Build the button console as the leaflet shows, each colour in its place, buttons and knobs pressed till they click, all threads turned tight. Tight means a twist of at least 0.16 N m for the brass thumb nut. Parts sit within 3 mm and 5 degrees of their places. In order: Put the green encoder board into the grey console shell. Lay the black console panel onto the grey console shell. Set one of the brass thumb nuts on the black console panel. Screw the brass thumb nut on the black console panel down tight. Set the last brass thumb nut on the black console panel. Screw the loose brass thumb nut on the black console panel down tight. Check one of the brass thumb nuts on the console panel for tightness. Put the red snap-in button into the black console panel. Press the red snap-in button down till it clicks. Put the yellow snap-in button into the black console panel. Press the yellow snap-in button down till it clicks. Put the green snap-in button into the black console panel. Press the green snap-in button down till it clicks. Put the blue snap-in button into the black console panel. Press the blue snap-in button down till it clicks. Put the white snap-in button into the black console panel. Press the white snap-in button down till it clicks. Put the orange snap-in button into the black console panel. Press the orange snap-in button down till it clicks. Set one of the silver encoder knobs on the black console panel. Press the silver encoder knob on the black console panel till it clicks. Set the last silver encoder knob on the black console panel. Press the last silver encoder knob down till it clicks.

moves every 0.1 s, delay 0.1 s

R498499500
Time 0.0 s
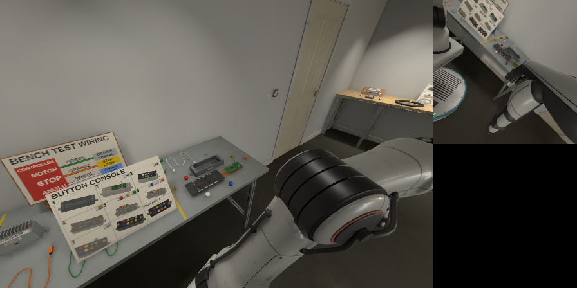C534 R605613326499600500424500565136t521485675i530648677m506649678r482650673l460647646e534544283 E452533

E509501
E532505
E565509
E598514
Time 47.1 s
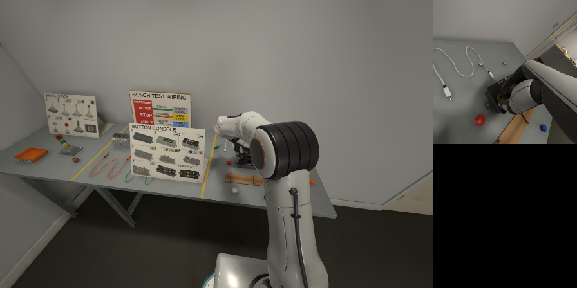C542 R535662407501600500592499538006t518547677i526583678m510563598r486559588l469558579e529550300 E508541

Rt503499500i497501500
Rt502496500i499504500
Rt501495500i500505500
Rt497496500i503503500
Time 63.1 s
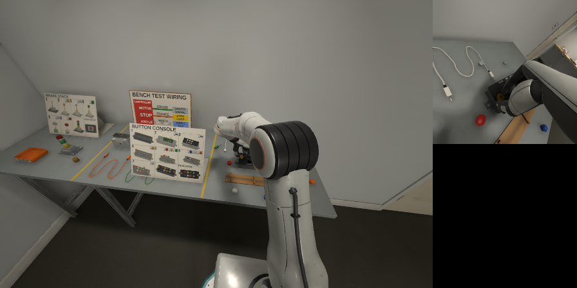C542 R535663407501600500592499538012t523542677i523587678m510563598r486559588l469558579e529550300 E508541

Rt485504500i513496500
Rt485508500i514493500
Rt491508500i508492500
Rt500509500i501491499
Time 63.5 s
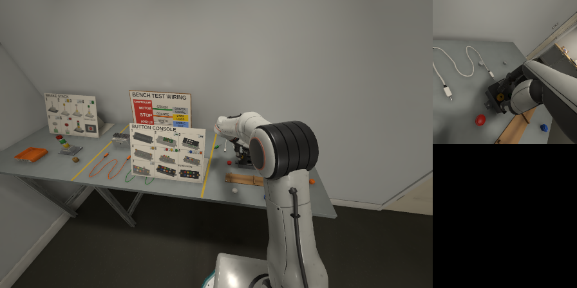C542 R534663407500600500592499538006t506546678i538583679m510563598r486559588l469558579e529550300 E508541

Rt507511499i495489497
Rt509511498i494488496
Rt509505499i495492497
Ri495492497
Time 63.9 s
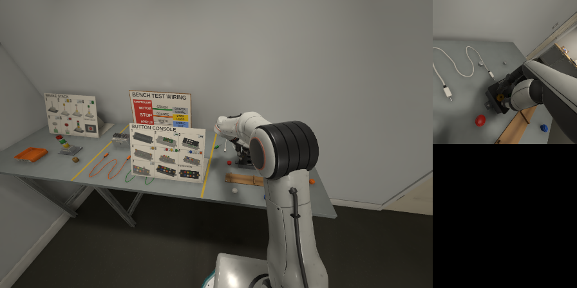C542 R535663407500600500592499538000t508553677i537578679m510563598r486559588l469558579e529550300 E508541

Rt510504499i495492497
Rt510505498i494492496
Rt511506498i493492496
Rt512507498i494491496
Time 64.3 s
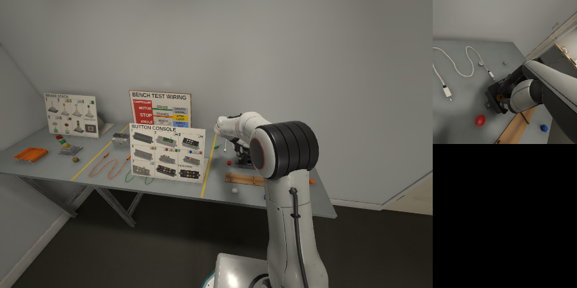C542 R535663407501600500592499538002t512549677i532581679m510563598r486559588l469558579e529550300 E508541

Rt511508497i494490496
Rt510510497
Rt509510497
Rt503498500i498502500
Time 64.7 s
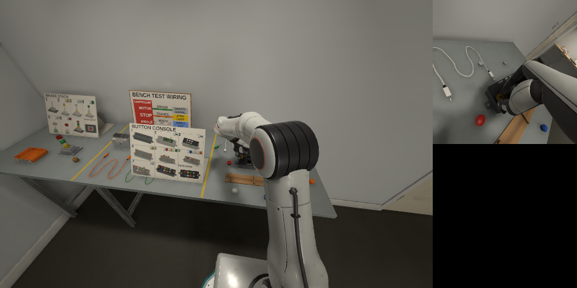C542 R535663407501600500592499538006t520546677i523583678m510563598r486559588l469558579e529550300 E508541

Rt502495500i499505500
Rt500495500i500504500
Rt495497500i506502500
Rt488502500i512498500
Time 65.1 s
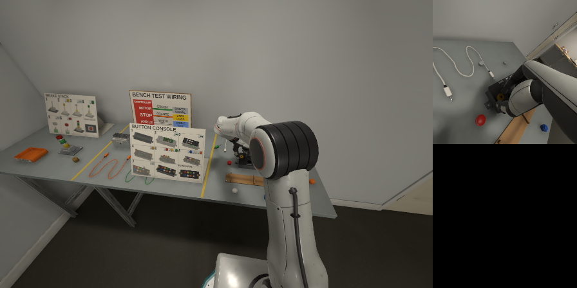C542 R534663407500600500592499538013t522541677i523587678m510563598r486559588l469558579e529550300 E508541

Rt484506500i514494500
Rt488509500i511492500
Rt496509500i504492499
Rt504510500i497490498
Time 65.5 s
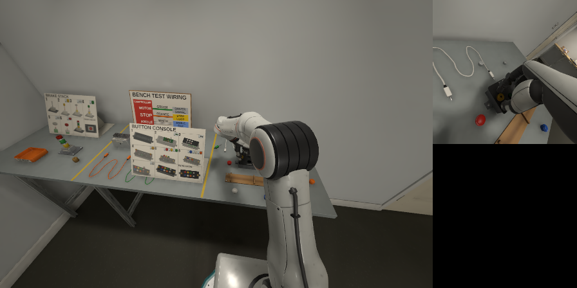C542 R534663407500600500592499538003t505548677i539581679m510563598r486559588l469558579e529550300 E508541

Rt509511499i494489497
Rt509506499i494491497
Rt509505499
Rt509504499i495492497
